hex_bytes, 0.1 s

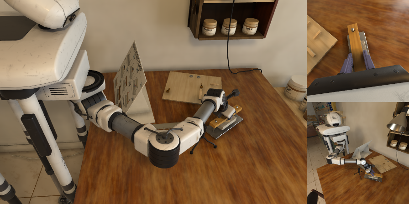R 358 739 781, 47 80 38, 62 1 -79, 31. Base. Camera 1616, 0 65 76, 100 0 0

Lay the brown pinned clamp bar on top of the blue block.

800800800800800800FF3800800800
